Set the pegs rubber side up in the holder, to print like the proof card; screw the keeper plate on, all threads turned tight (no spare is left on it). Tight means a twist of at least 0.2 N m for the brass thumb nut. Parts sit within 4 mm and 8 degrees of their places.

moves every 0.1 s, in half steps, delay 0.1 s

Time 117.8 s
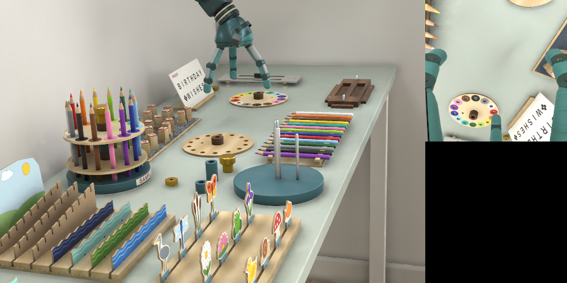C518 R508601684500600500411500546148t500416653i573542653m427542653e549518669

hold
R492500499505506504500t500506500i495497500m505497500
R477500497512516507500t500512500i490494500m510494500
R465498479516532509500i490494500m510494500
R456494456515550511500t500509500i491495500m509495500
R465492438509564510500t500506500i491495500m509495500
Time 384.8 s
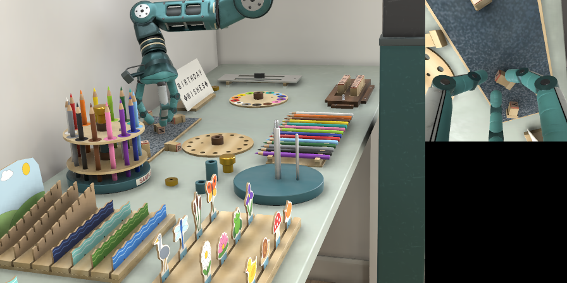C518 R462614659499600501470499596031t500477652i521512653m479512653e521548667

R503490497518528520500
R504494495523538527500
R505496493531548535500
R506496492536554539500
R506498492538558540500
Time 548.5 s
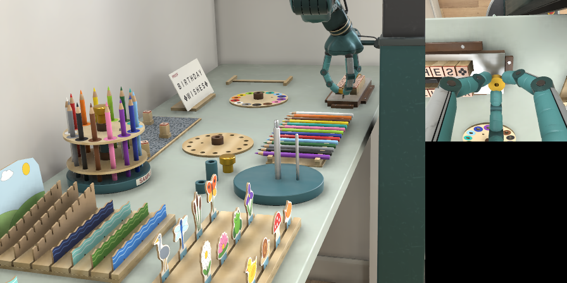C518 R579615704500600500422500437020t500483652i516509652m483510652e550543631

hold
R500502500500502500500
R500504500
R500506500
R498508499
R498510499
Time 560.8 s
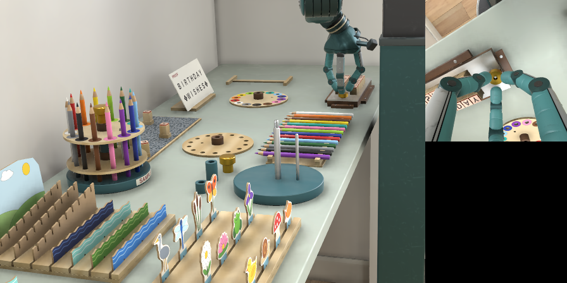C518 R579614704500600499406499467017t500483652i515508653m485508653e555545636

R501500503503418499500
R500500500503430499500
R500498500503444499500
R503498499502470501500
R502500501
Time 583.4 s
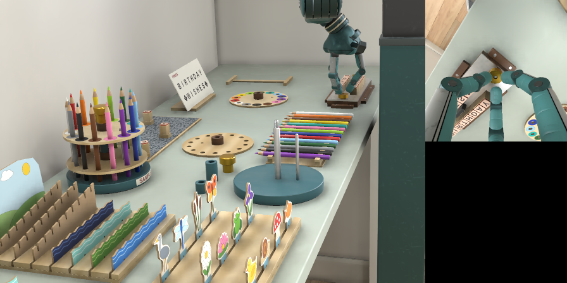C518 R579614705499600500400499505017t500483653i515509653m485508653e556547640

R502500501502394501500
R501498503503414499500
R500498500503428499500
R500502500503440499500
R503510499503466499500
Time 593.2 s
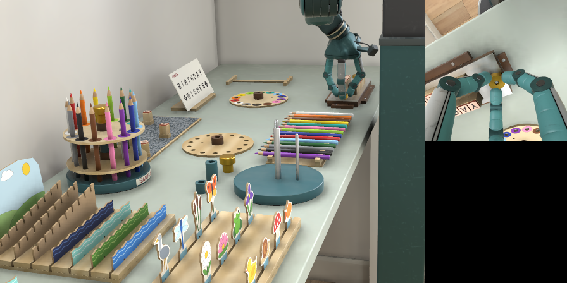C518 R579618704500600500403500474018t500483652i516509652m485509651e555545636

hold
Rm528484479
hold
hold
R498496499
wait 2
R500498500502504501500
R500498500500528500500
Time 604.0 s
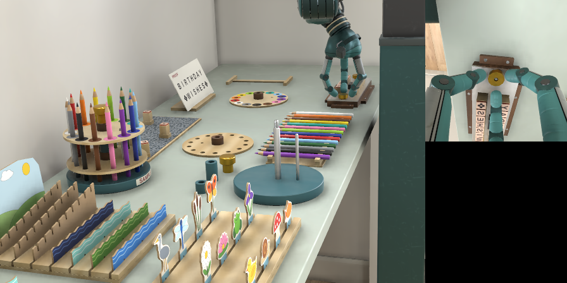C518 R579616705500600501427500569034t500473653i521512652m478512652e556549652

hold
hold
R500498500
R498492499500502500500
R499488497498498499500
R499490497498458499500
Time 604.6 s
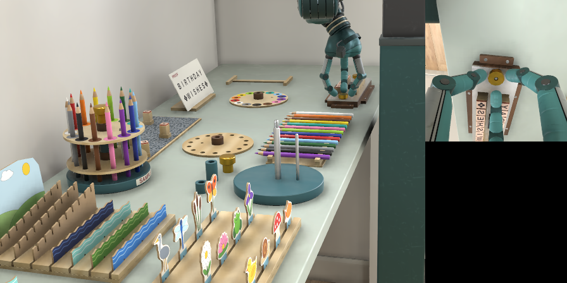C518 R579616705500600501428500569033t500475653i522512653m479512653e556549652

R500496500500414500500
R498500499500388500500
R499500497500384500500
R501500498502384501500
R500500500502392501500
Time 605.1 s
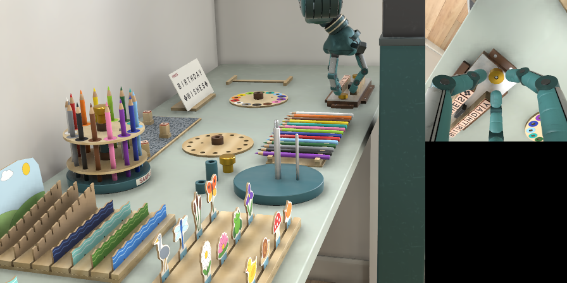C518 R579614705500600499401500515033t500475653i522512653m479512653e556547641

R501506503503430499500
R501514503
R500518500
R500514500
R500510500
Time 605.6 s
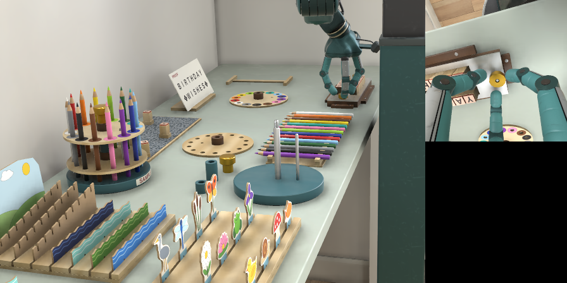C518 R579617704500600500411500454033t500475653i522512653m479512653e553544633

R500506500500500500500
hold
hold
R499500497
R500498496
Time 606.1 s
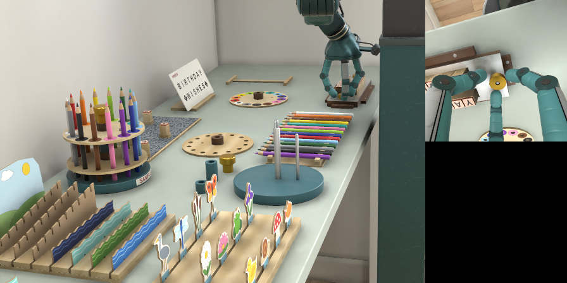C518 R579618705500600500411500455033t500475653i522512653m479512653e553544633

R500498496
hold
hold
hold
Rt500506500i496497500m505497500
hold
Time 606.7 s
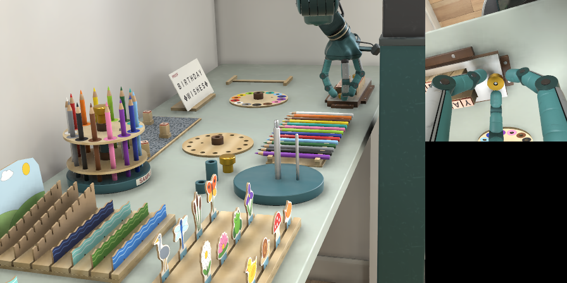C518 R579618704500600500411500455033t500475653i522512653m479512653e553544633

R500500500t500506500i495497500
Rt500506500i495497500m505497500
Rt500501500i495497500m502499500
Rt500506497i493496496m507496496
Rt500516491i481489488m520489488
Rt500526485i471483478m530483478
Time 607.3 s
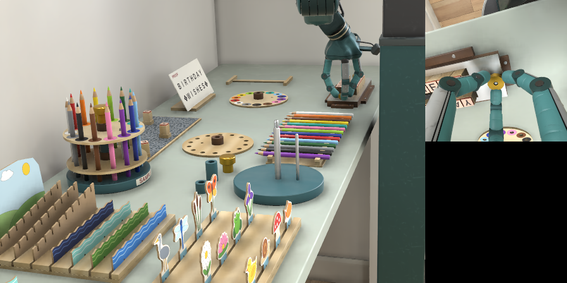C518 R579618704500600500411500455021t500481653i516509653m484509653e553544633

Rt500527484i470482477m532482476
hold
hold
R500498500500518500500t500525485
R500498500500536500500
R499498502500544500500
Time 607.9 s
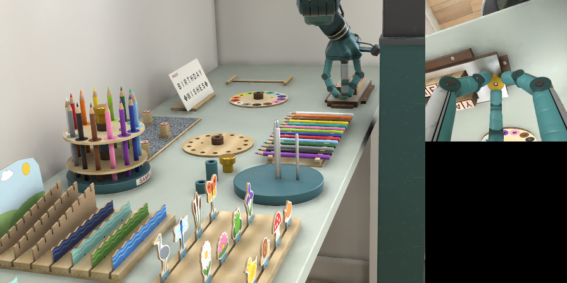C518 R579618704500600500408500462018t500483652i515509652m484509652e553544633

R500498500500544500500
R502498501500544500500i471484479m529483478
R503498499500544500500
R503498499498542499500
R501500498498536499500
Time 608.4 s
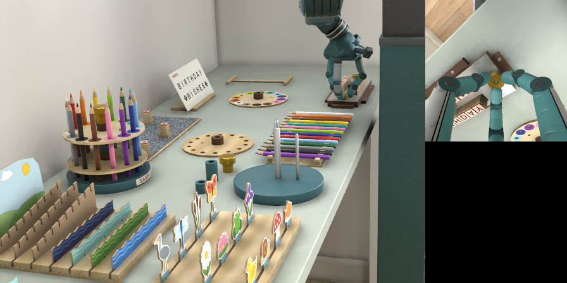C518 R579618704500600501400500498018t500483652i516509652m487508651e556546638

R499500497500524500500i469482477m527483479
hold
R498500495
hold
R500500500500500500500
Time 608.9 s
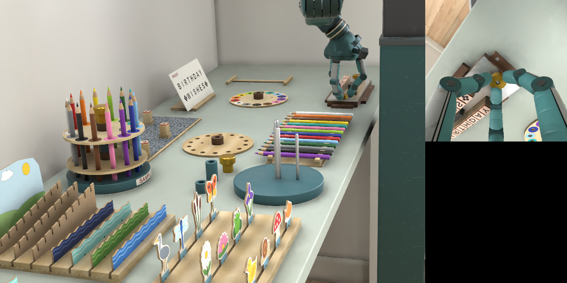C518 R579618704500600501401500511018t500484652i517510652m487508651e556547641

hold
hold
hold
R500500500500500500500
Rt500523486i468480476
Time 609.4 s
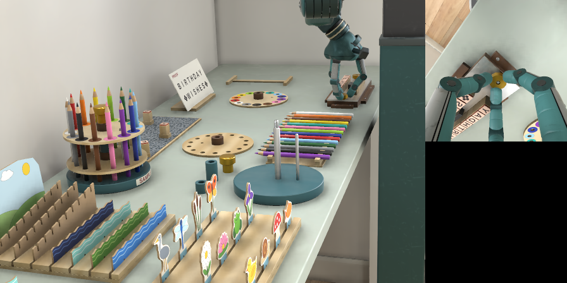C518 R579618705500600501401500510017t500485651i518510652m487508651e556547642

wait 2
Rt500522487i469481477m527486481
Rt500511495i484490492m514493493
Rt500499500i499500500m501500500
Ri501500500m499500500
Rt500498500i501501500m499501500
Rt500499499m499501499
Rt500497499i502501499m498501499
Rt500497499i503502499m497502499
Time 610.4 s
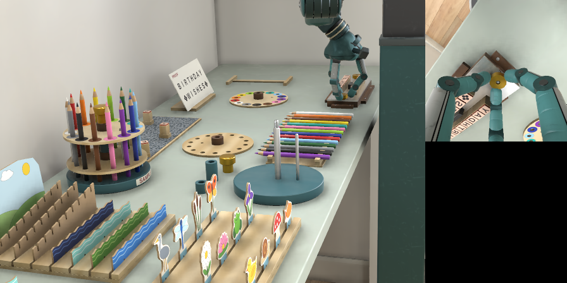C518 R579618705500600501401500510023t500482652i520512653m485509652e556547641

Rt500497500
Rt500498501i501500500m497502501
Rt500498501m497502501
Rt500498501i499499500
Rm498501501
hold
Rt500499500
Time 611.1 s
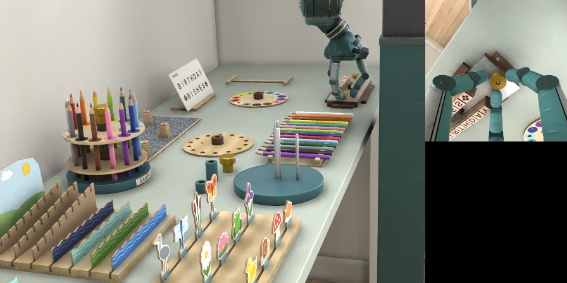C518 R579618705500600501401500510032t500477652i522512652m479512652e556547641

hold
R499492497
R497482497499504502500
R497470497
R499462497
R503466508498498499500
R510480524498496499500
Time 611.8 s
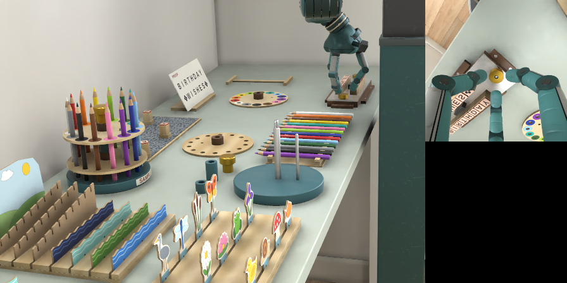C518 R579613704500600501401500512032t500476652i522512652m479512652e556546640

R518490546500494500500
R525494565500490500500
R531496587500488500500
R538498602500484500500
R541498610500484500500
